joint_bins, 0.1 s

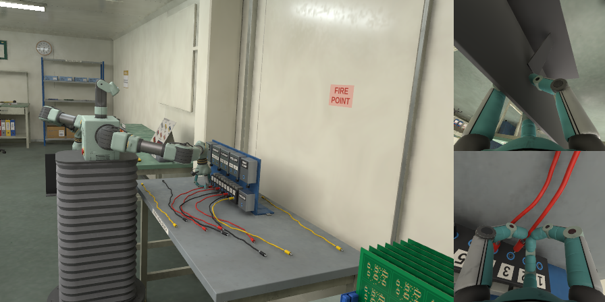R joints 80 29 -87 87 105 -100 -2, 579 -147 41, 14 0 -99, -1 100 0, 5, tips 0 -12 133, 9 7 131, -6 6 132. L joints 78 147 -107 112 -122 68 -136, -64 678 51, -2 25 -97, 3 -97 -25, 0, tips 0 7 146, 5 -6 146, -4 -6 145. Torso joints 373. Base. Camera -179 -2113 650, 40 90 -18, 91 -40 6

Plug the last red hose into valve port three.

128 127 129 124 128 128 125 0 128 128 128 128 128 128 128 128 128 128 128 128 128 128 128 128 103 128 128 128 128 128 128 128 128 128 128 128 128 128
